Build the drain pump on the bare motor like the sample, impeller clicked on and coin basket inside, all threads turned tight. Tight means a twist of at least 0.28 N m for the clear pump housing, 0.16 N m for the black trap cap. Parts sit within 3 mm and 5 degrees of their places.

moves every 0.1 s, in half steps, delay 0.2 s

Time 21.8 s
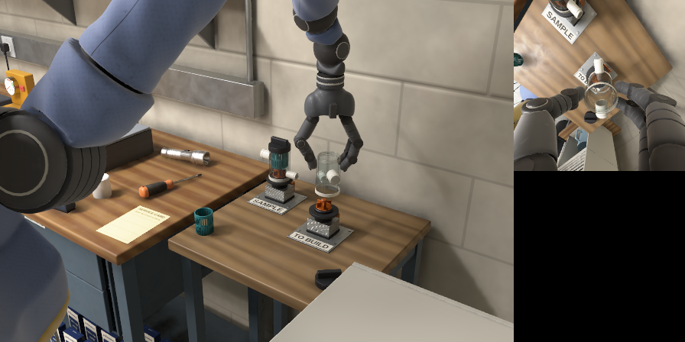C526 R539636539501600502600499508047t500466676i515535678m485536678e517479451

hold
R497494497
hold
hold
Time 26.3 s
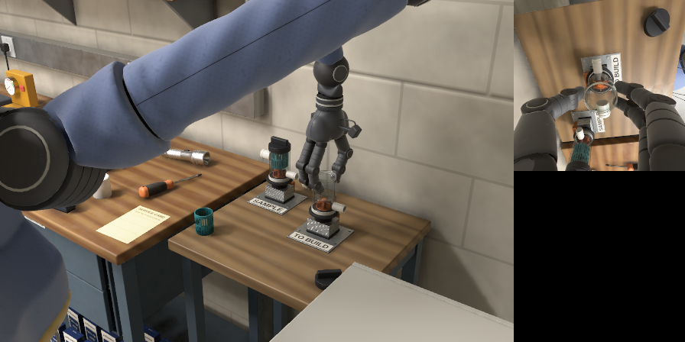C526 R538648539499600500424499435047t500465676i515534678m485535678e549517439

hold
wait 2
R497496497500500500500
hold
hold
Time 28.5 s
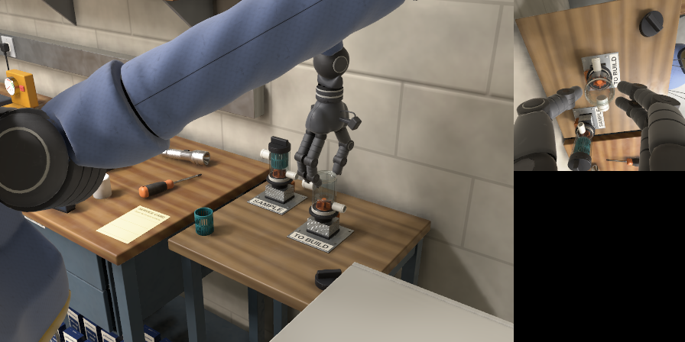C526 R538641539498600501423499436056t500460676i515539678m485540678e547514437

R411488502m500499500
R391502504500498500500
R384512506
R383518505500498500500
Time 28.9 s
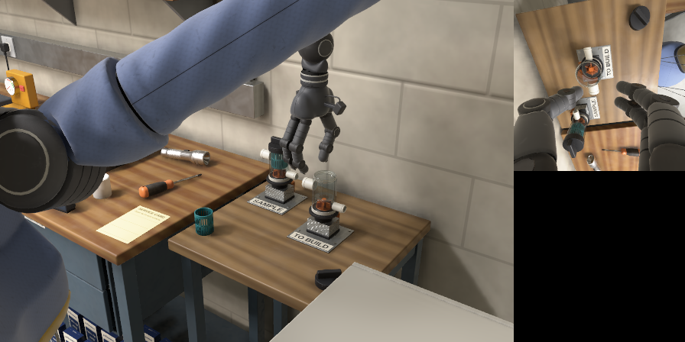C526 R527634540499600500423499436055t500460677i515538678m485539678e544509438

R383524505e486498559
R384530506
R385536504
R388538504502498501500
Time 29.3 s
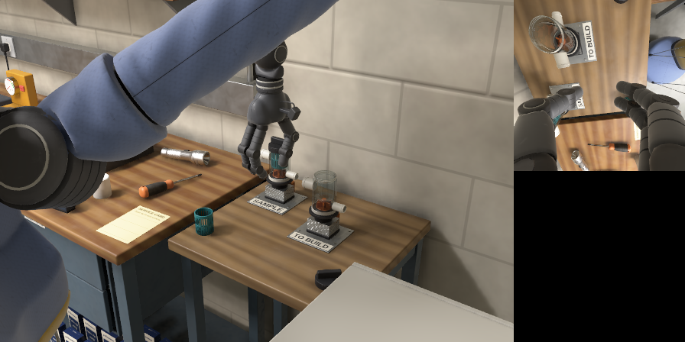C526 R503638541500600500424500435055t500460677i515538678m485538678e540505449

R390544505
R395552505
R408560503
R429558503e481530574
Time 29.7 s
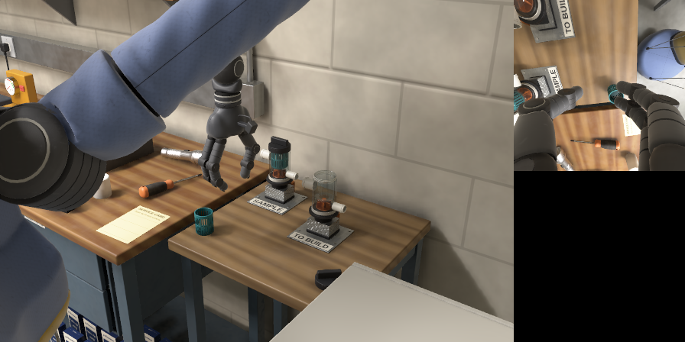C526 R480647543501600500424501435055t500460677i515538678m485538678e533503467

R456550499502498501500e494534553
R480536499
R493516499
hold
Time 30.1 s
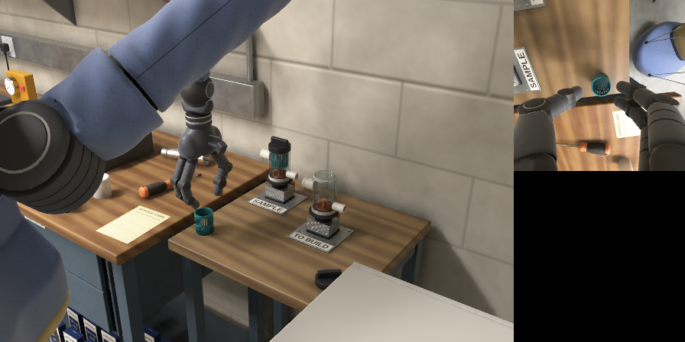C526 R465660543501600500425501434055t500460677i515538678m485538678e527508485

hold
R496498499
R497504500
R500516500499500502500
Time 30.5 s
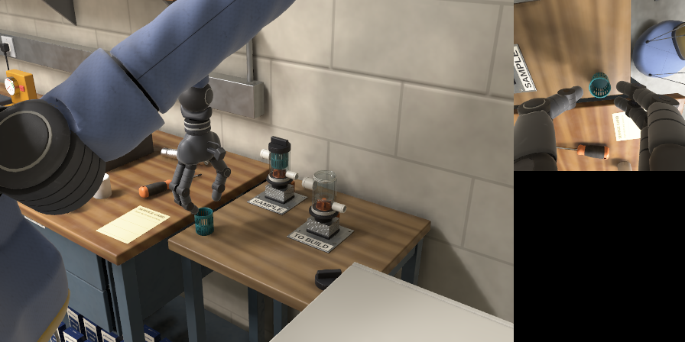C526 R465661544501600500425501434055t500460677i515538678m485538678e527508485

R500528500t500505500i500495500m500495500
R498532499
R497526497t500505500
R497514497t500506499i500496500m500496500
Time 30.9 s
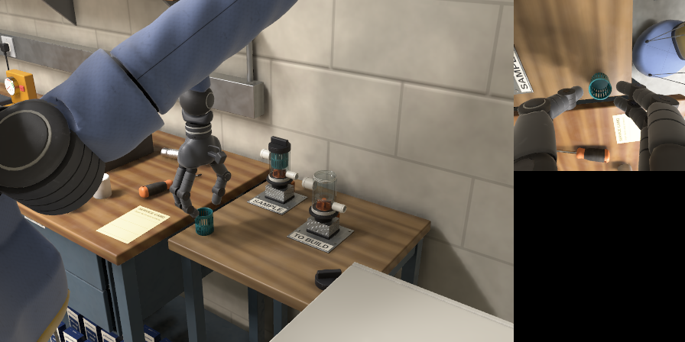C526 R465666544500600500425500434050t500463677i515536678m485536678e527512488

Rt500506499i500496500m500496500
Rt500505500i500496500m500496500
Rt500499500i500496500m500496500
Rt500501500i500499500m500499500
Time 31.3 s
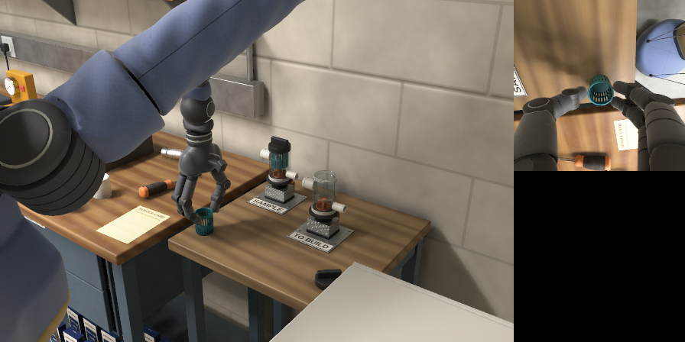C526 R465669544500600500425500434040t500469676i515532678m485532678e527513489

Rt500505498i500498499m500498499
R498492499t500509498i500497499m500497499
R500476497i500495499m500495499
R507456498m500494499
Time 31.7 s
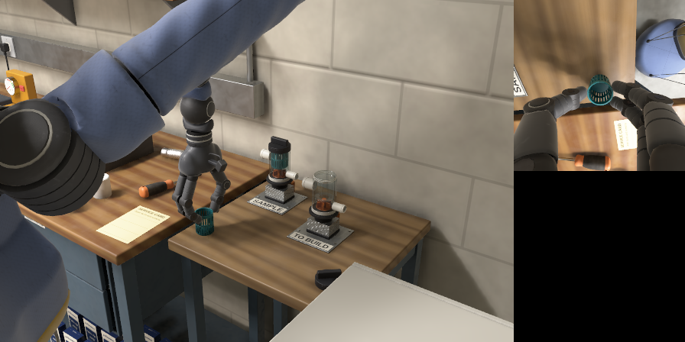C526 R465669544500600500425500434038t500469676i515530678m485531678e527513489

R524430497i500494499
R546414495
R569408493t500507498
R583414495498498499500e535486404
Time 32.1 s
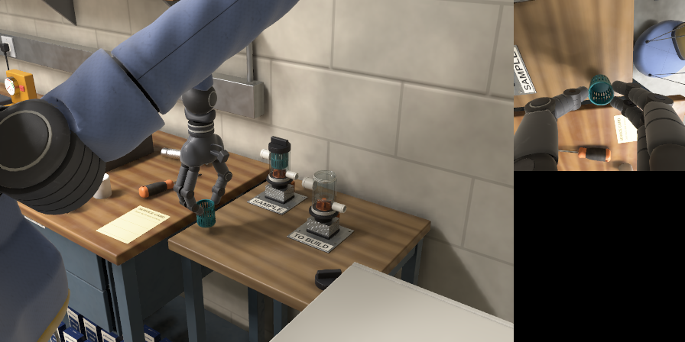C526 R468661544500600500425500434037t500470676i515530678m485530678e529508482

R593420496e533494407
R599426495498498499500
R602430492500498497500
R604434492500498497500
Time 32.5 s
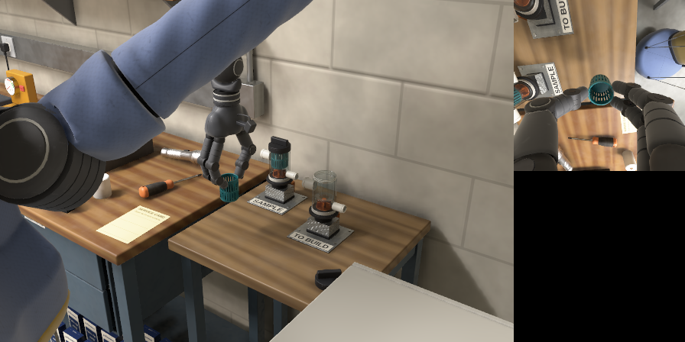C526 R484643543499600500425499433037t500470676i515530678m485530678e535504461

R607440492
R612446493
R614454493498498496500
R614462493
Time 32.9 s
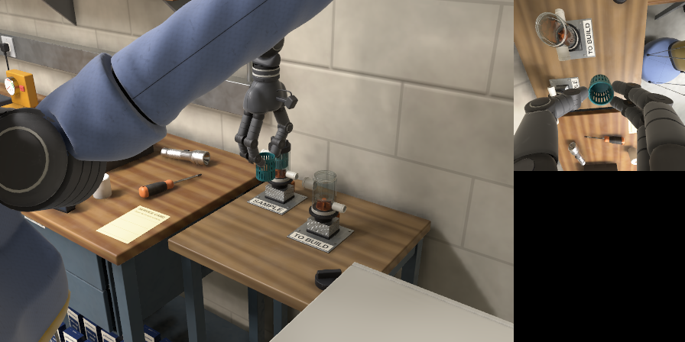C526 R506630541498600500426499432037t500470676i515530678m485530678e540504444

R609480493
R592498494
R559516496500498497500
R530524496
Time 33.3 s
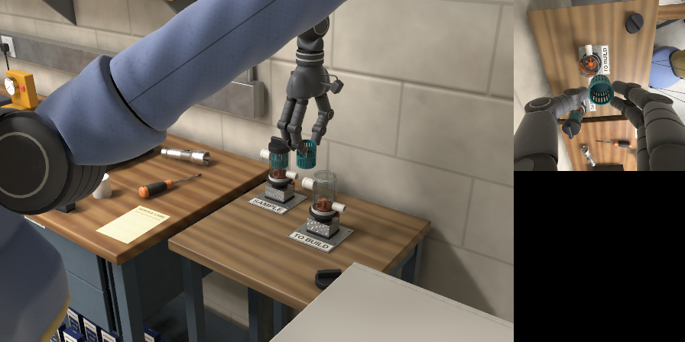C526 R530623540499600500427499432037t500470676i515530678m485530678e542504435

R510516498500500497500
hold
hold
hold
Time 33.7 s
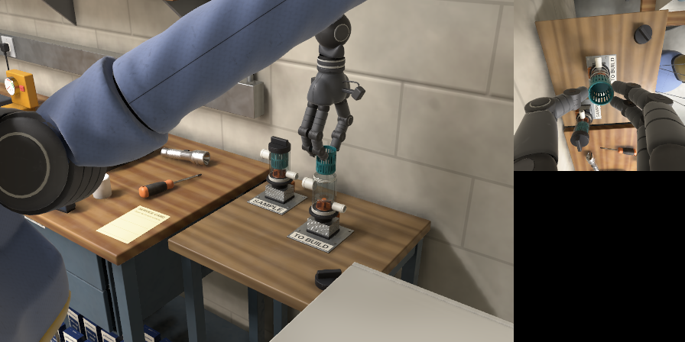C526 R538627539499600500427499431037t500470676i515530678m485530678e543507434

hold
R497500497
R496502499
R494506500
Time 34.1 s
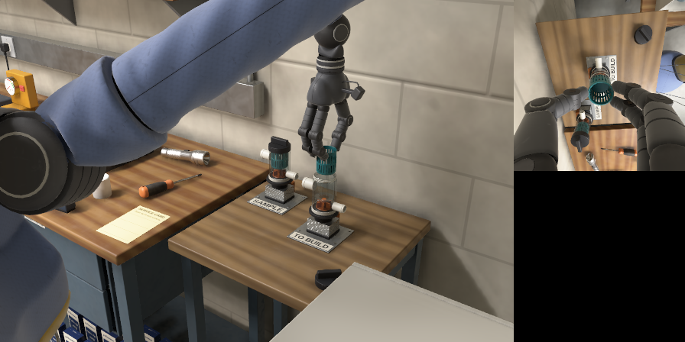C526 R538627539500600500427500431037t500470676i515530678m485530678e543506434

R494506500
R496508499e509516505
R497508497
R497508497
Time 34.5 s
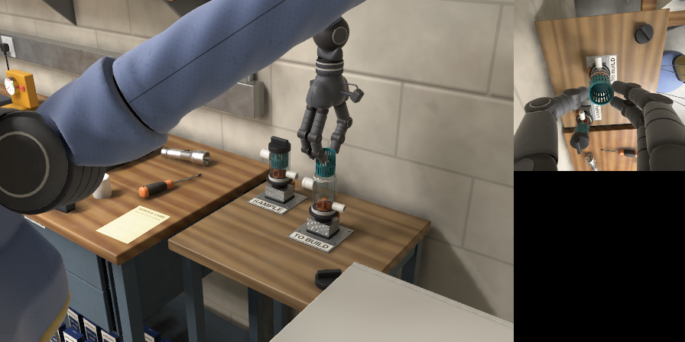C526 R538628539500600500427500431037t500470676i515530678m485530678e544508435

R497506497
R496506499
R497508500
R498508499
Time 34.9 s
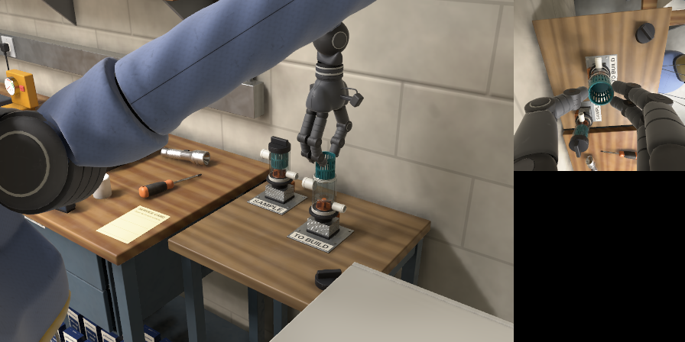C526 R538631539500600500427500431037t500470676i515530678m485530678e544509435

R498508499
R497506497
R497506497
R496506499
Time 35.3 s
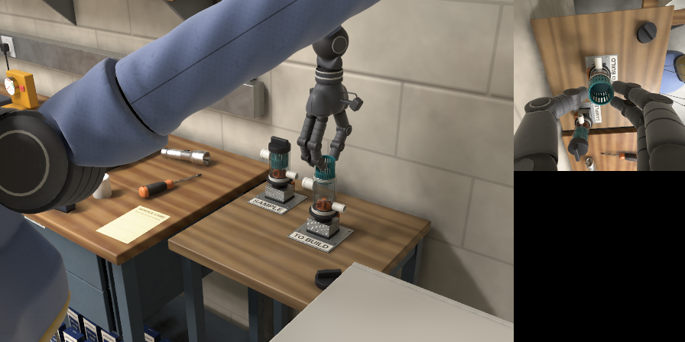C526 R538633539500600500427500431037t500470676i515530678m485530678e545510436

R497508500
R498508499
R497508497
R497508497
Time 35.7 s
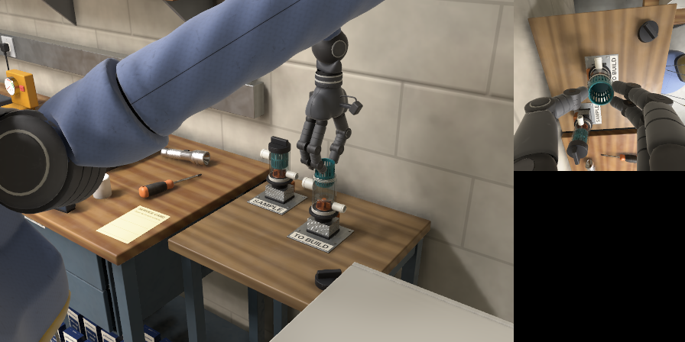C526 R538635540500600500427500431037t500470676i515530678m485530678e545511437

R497508497
R497508497
R497508497
R498508499
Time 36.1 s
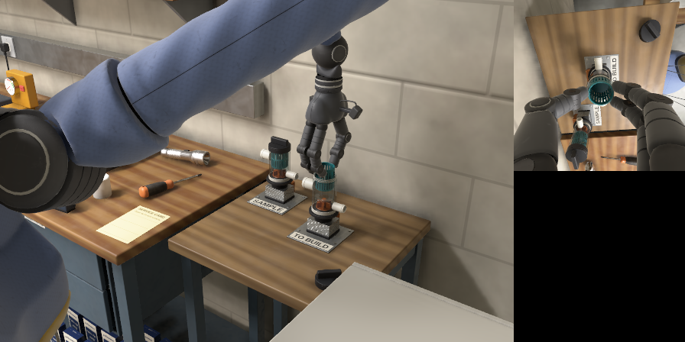C526 R538638539500600500427500431037t500470676i515530678m485530678e546512437

R498506499
R498506499
hold
hold
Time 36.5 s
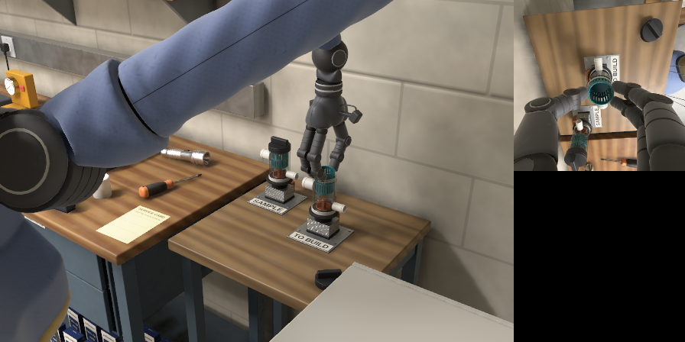C526 R538640539500600500427500431037t500470676i515530678m485530678e546513438

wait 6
Rt500505499i500496499m500496499
Rt500501500i500499500m500499500
Rt500499500i500501500m500501500
Rt500498500i500502500m500502500
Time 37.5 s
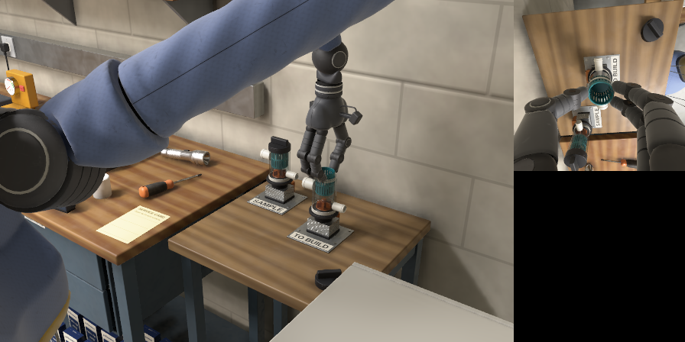C526 R538640539500600500427500431037t500470676i515530678m485530678e546513438

Rt500497500i500504500m500504500
Rt500495500i500505500m500505500
R496496499t500494500i500505500m500505500
Rt500496500i500502500m500502500
R497492497t500495500i500504500m500503500
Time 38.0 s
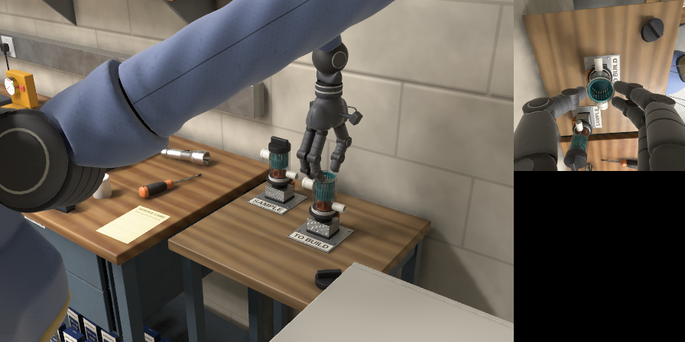C526 R538641539500600500427500431045t500466677i515534678m485534678e546513438

R498480496t500491500i500509500m500508500
R497466492i500508500m500508500
R495454475501498498500
R495456454
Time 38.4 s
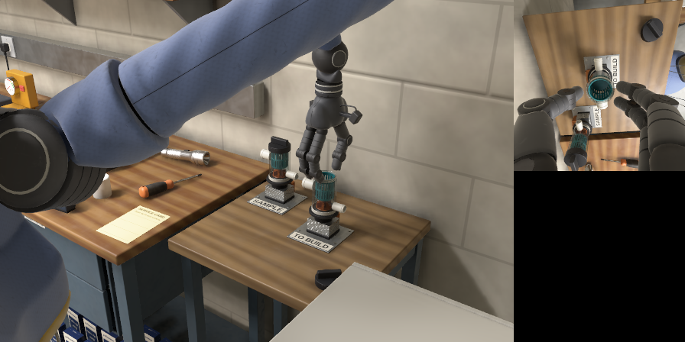C526 R538639539500600500427500431057t500459677i515540678m485539678e546512437

R495476429500496500500
R496502412498496499500
R496528404498494499500e517532419
R494542403497494500500e496498431
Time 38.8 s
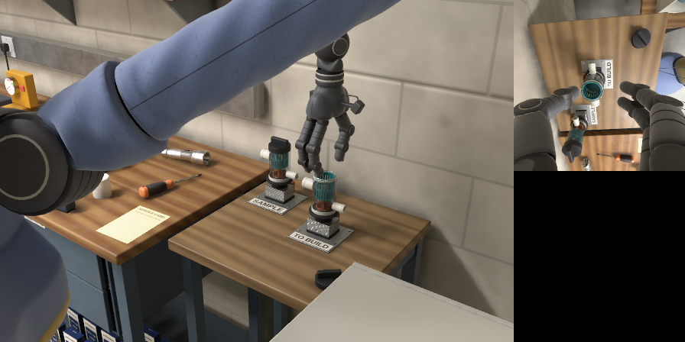C526 R537632531500600501428501430068t500454676i515544678m485544678e547512426

R493552404497494500500e492492435
R491558406498494499500e502514433
R493570410500494500500e511536435
R496576415500494500500
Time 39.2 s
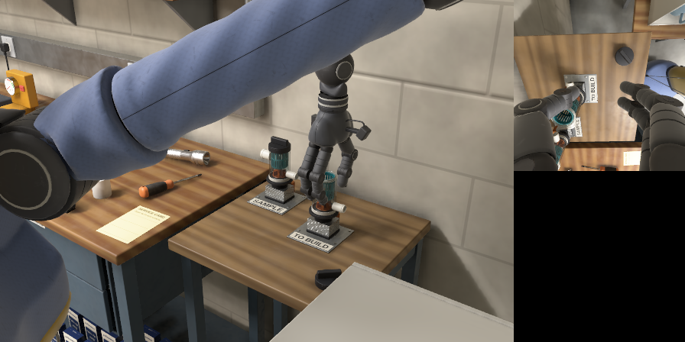C526 R537642509500600500432501427068t500454676i515545678m485544678e548515406

R497578429500494500500
R496576444498494499500
R494562464
R496544480
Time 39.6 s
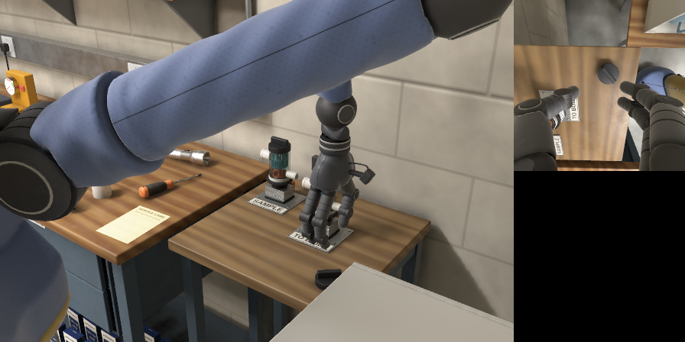C526 R536659492500600501435501424068t500454677i515545678m485545678e550522397

R497522492
R497506497
R498498499
hold
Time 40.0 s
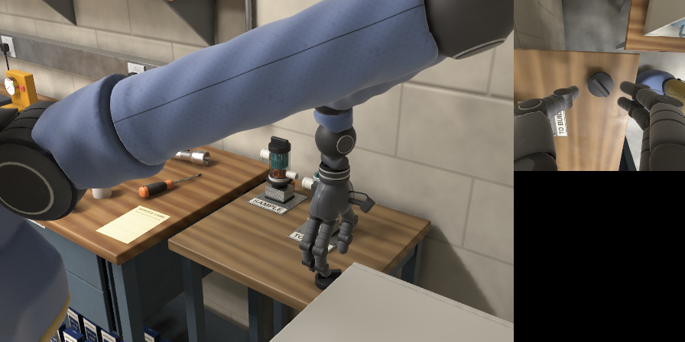C526 R536668489500600500436500423068t500454676i515545678m485545678e551525397

hold
R497506500500502500500
R496518499499508502500
R496532499
R498542499502504501500t500502500i500498500m500498500
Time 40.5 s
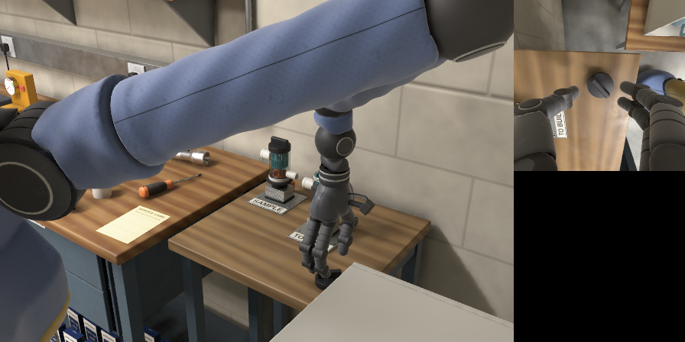C526 R536669489500600500435500424068t500454677i515545678m485545678e551525397

R498540499t500505500i500495500m500495500
R498528499
R496512499t500505500i500495500m500495500
R496502499t500505500i500495500m500495500
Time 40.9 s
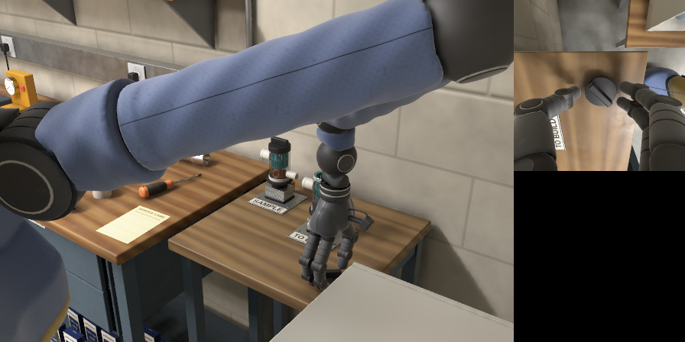C526 R536678489499600500433500426060t500458677i515541678m485541678e555533399

Rt500505500i500495500m500495500
Rt500505500i500495500m500495500
Rt500501500i500499500m500499500
Rt500505499i500497499m500496499
Rt500511497i500492498m500492498
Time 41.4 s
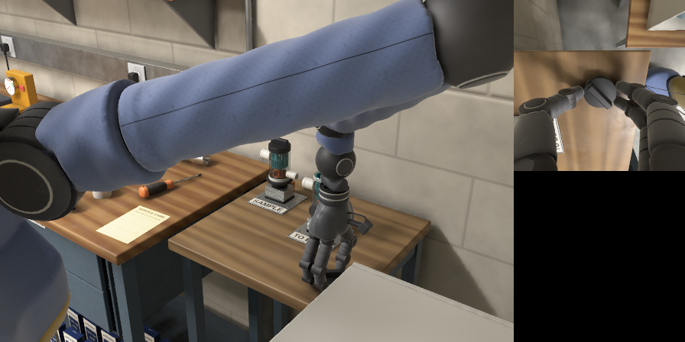C526 R536679489499600500433500426053t500461677i515537678m485537678e555533399

R497484500498496499500t500516495i500489497m500488497
R499466504498490499500t500515496i500489498
R499440520500470500500t500515497i500489498m500488498
R498420536500446500500e487462510
R500408552500422500500e486456522
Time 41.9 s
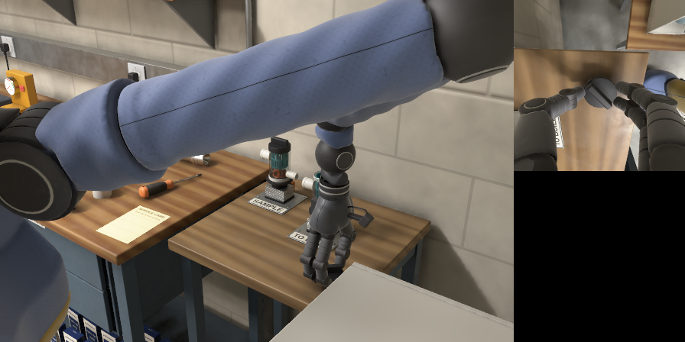C526 R536674490500600500437500422050t500464676i515536678m485536678e554532399

R500406561500408500500e485454532
R501410564500400500500e483450541
R499414565500398500500e479446546
R499420565500396500500e474442552
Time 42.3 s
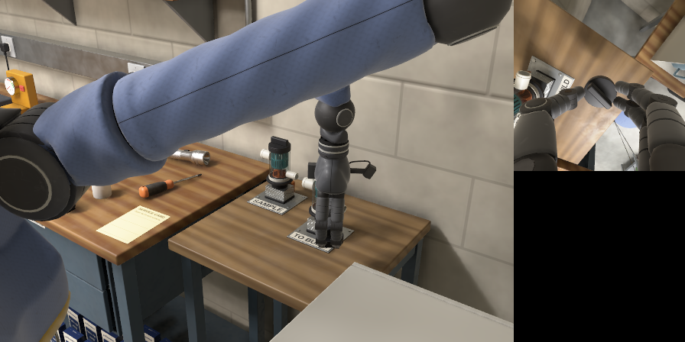C526 R536656501500600500490500401049t500464676i515535678m485536678e551522404

R499422568500396500500e469438555
R500426571502396501500e465436559
R501428575502398501500e461438564
R502436581502402501500
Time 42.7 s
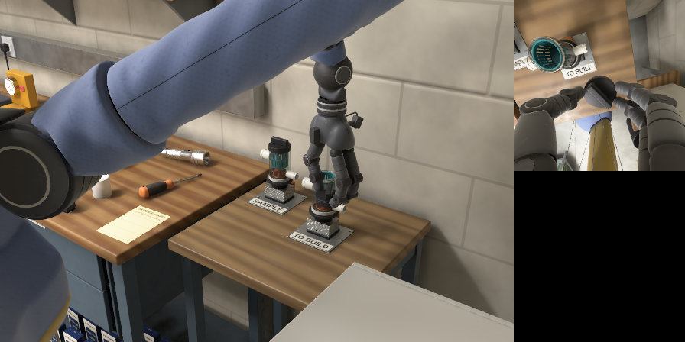C526 R537640515500600500560499420049t500464676i515535678m485536678e545509415

R501448585500410500500
R500478577500424500500
R500512558502440501500
R500534531502458501500
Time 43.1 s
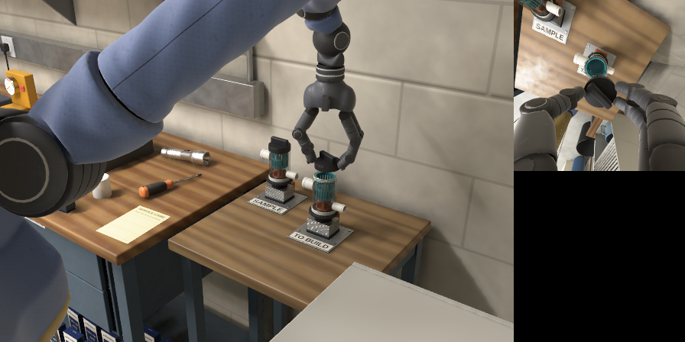C526 R538628534500600499598500482049t500464676i515535678m485536678e534493435

R500538513503470500500
R497524500503484500500
R495508496
hold
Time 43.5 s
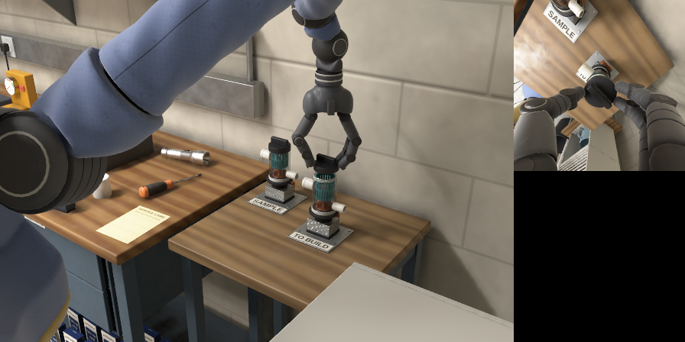C526 R538635539500600499600500505049t500464676i515535678m485536678e533494442

hold
R498506496505498504500
R498516493506494508500
R498520493
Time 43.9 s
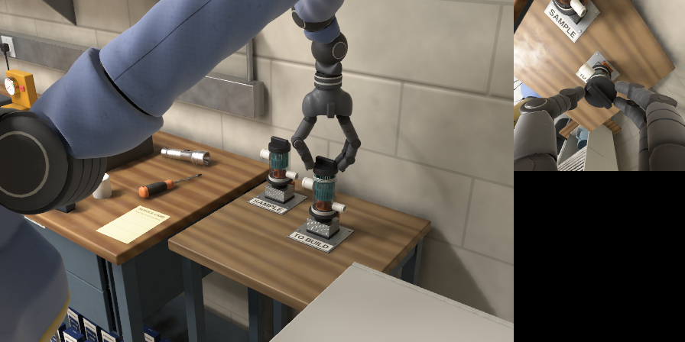C526 R538635539500600500600500506049t500464676i515535678m485536678e534495442

R498514496
R496506499500500500500t500515496i500488498
hold
hold
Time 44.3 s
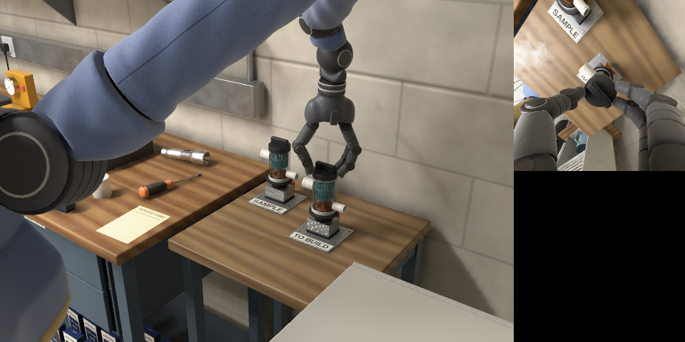C526 R538639539496600503600504509048t500465676i515536678m485535678e537498439

R498506496500490500500
R497504495501484498500
R495504496501500498500
R497504497500518500500
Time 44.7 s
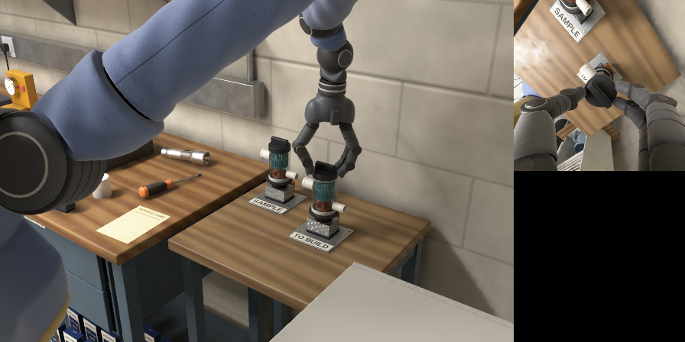C526 R538639539495600503599504513048t500465676i515536678m485535678e537498439

hold
R497504497500502500500
R497504497498496499500
hold
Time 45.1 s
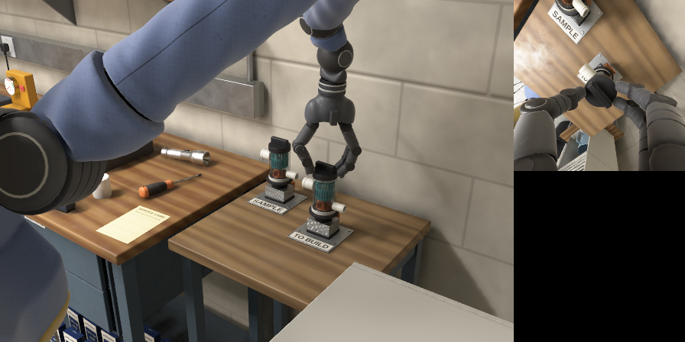C526 R538639539495600503600504507048t500465676i515536678m485536678e537499438

hold
R497498495
R497492495
R497488497
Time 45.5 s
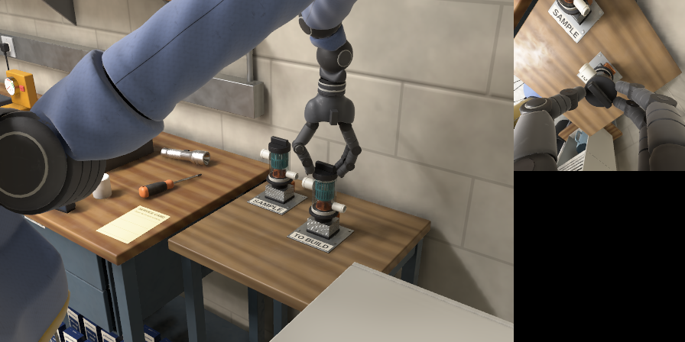C526 R538639539496600502600504509048t500465676i515536678m485536678e537498439

R495482496
R495484496t500510498
Rt500503500i500492499
Rt500501501i500493499m500493499
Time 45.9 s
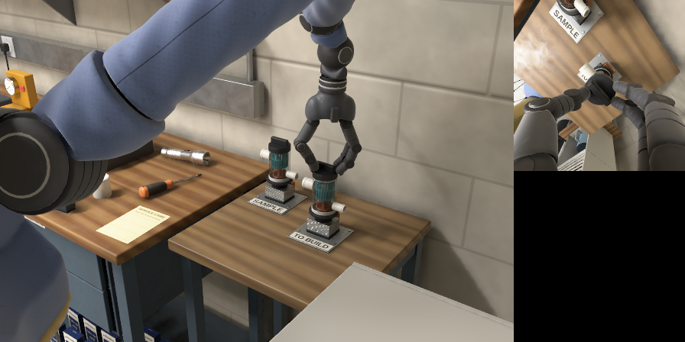C526 R538637539496600503600504509033t500475673i515531677m485531678e536497438

Rt500502500i500492498m500493498
Rt500504499i500490498m500491498
Rt500505499i500489498m500490498
Rt500505499m500489498
R497496497t500505499i500488497m500488497
Rt500506498i500486497m500487497
Rt500507498i500486497m500487497
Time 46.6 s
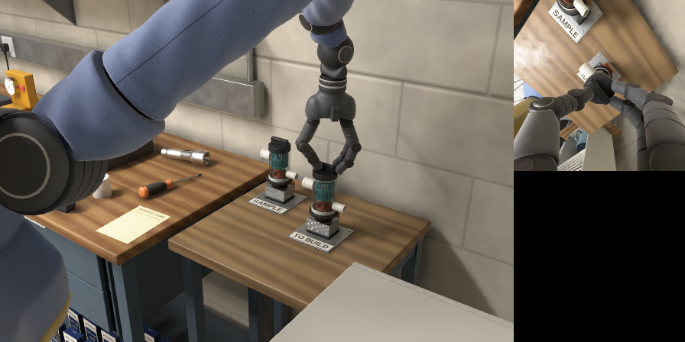C526 R538637538496600503600504509027t500479674i515530678m485529678e536497438

hold
hold
R497496497500500500500
hold
Rt500509497i500486496
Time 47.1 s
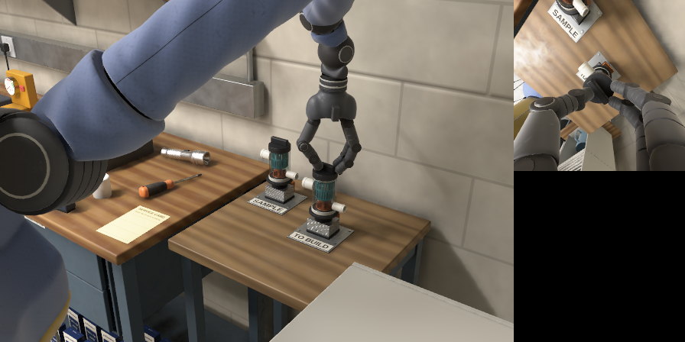C526 R539636538496600503600503509025t500480674i515528678m485527678e536497438

Rm500489497
Rt500507498i500490497m500492498
Rt500502499i500496499m500497499
Rt500499500i500501500m500501500
Rt500497500i500502500m500502500
Rt500496500i500504500m500503500
Rt500495500i500505500m500504500
Rt500486501i500511499m500512499
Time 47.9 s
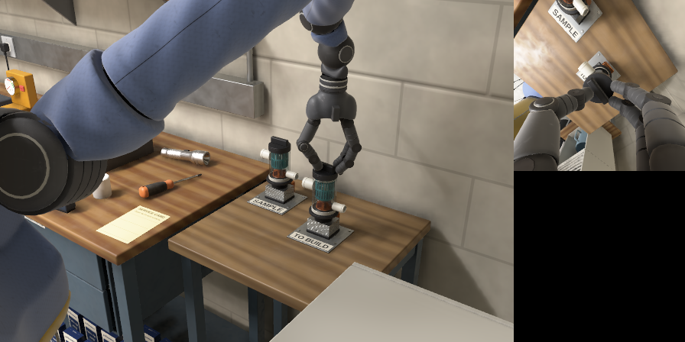C526 R538636538496600503600504509029t500478674i515529678m485529679e536497438

Rt500480502i500515500m500515500
Rt500483502i500511500m500512500
Rt500490501
hold
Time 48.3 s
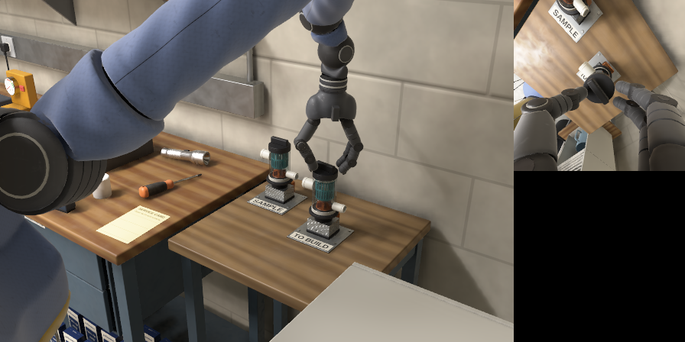C526 R538636538496600503600504509058t500461676i515542678m485541678e536497438

Rt500498500
R497498500
R490498502497500495500
R485500505494500492500
R485506505
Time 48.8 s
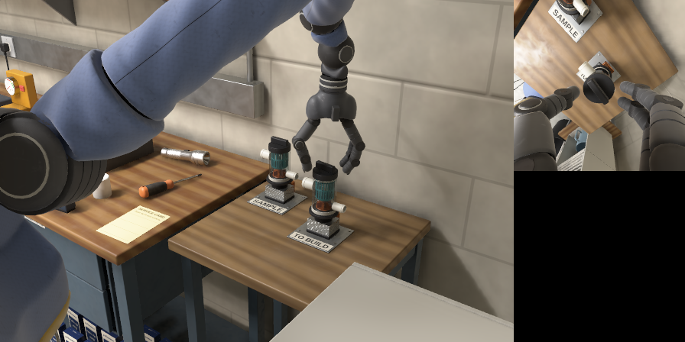C526 R538637538496600502600503509068t500454677i515545678m485545678e535496439

R492514501t500504500i500496500m500496500
R498514496t500505500i500495500m500495500
R501506496t500505500i500495500m500495500
R498500499501500498500t500505500i500495500m500495500
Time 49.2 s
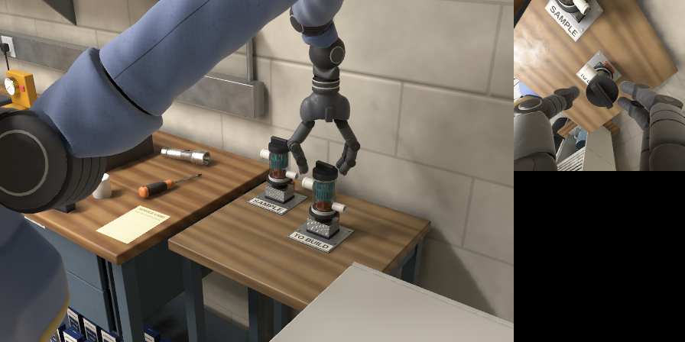C526 R536639539500600499600500509067t500455677i515544678m485544678e534495443

Rt500505500i500495500m500494500
Rt500505500i500499500m500499500
Rt500505500
Rt500501500i500499500m500498500
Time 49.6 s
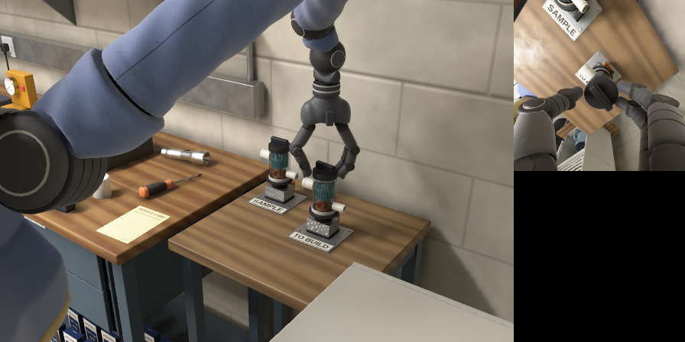C526 R537640539500600500600500509055t500461677i515539678m485539679e534496444

Rt500505499i500494499m500493499
R497496497500502500500t500510497i500489498m500489498
R497496497500514500500t500515496i500486497m500486497
R496496499500530500500t500514496
R496496499500552500500t500514496m500486497
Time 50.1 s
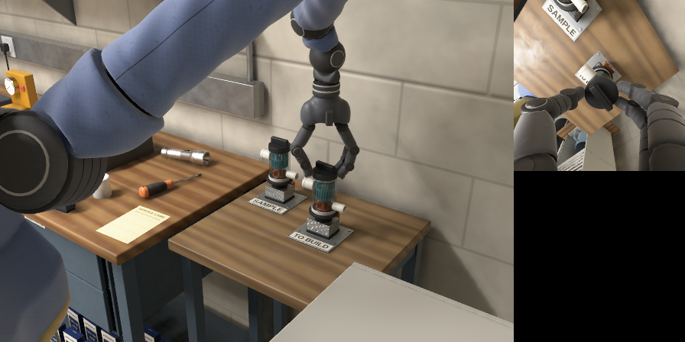C526 R537640539500600500600500507051t500465676i515538678m485539679e534496444

R497496497500572500500
R498496499500588500500
R497496497500598500500
R497496497500604500500
